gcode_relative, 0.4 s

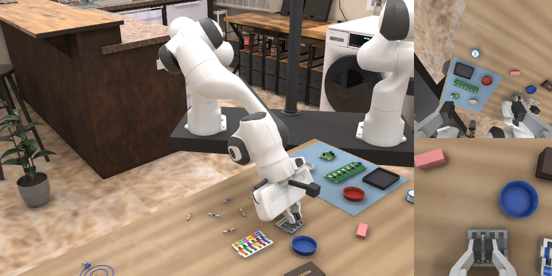R 731 34 29, 28 42 -86, 83 -56 0, 5. L 593 334 277, 0 0 -100, 96 -27 0, 80. Camera 1578 18 678, -87 -21 -45, -22 98 -4

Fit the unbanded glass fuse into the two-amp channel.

T1 G91 G1 X0.0 Y-0.4 Z-7.0 A0.0 B0.0 C0.0 S6.2
T2 G91 G1 X0.1 Y-0.1 Z0.0
